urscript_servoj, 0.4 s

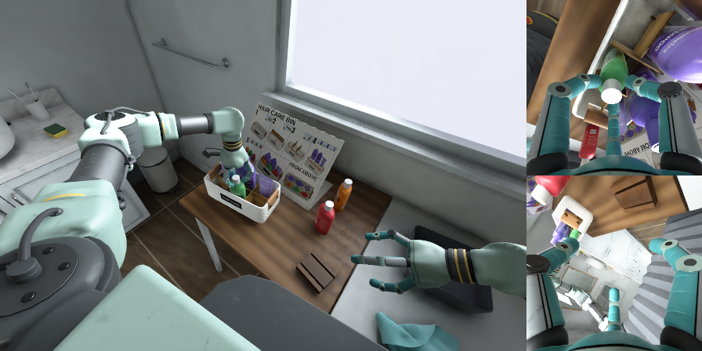R joints 61 51 -80 114 -89 53 23, 407 -67 215, -6 78 -62, -99 -12 -5, 105, tips 0 -60 147, 52 30 147, -52 30 146. L joints 74 56 -89 85 110 -94 -64, 512 397 150, -2 1 -100, 52 85 0, 37, tips 0 26 146, 24 -15 147, -22 -14 146. Torso joints 488. Base. Head 30 46. Camera 96 41 725, 60 35 -72, 50 -86 0
servoj([1.0640, 0.8926, -1.3925, 1.9882, -1.5560, 0.9204, 0.4011]) # right
rq_move(67) # right
set_thumb([0.000, -0.060, 0.147]) # right
set_index([0.052, 0.030, 0.147]) # right
set_middle([-0.052, 0.030, 0.146]) # right
servoj([1.2992, 0.9775, -1.5490, 1.4819, 1.9277, -1.6370, -1.1153]) # left
rq_move(188) # left
set_thumb([0.000, 0.026, 0.146]) # left
set_index([0.024, -0.015, 0.147]) # left
set_middle([-0.022, -0.014, 0.146]) # left
set_torso([0.488])
set_base([0.000, 0.000, 0.0000])
set_head([0.5260, 0.7995])

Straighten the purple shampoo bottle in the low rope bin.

set_thumb([0.000, -0.061, 0.147]) # right
set_index([0.052, 0.031, 0.146]) # right
set_middle([-0.052, 0.031, 0.146]) # right
servoj([1.3160, 0.9821, -1.5494, 1.4908, 1.9435, -1.6564, -1.1048]) # left
rq_move(180) # left
set_thumb([0.000, 0.029, 0.146]) # left
set_index([0.025, -0.014, 0.146]) # left
set_middle([-0.025, -0.015, 0.147]) # left
set_base([0.000, 0.000, 0.0001])
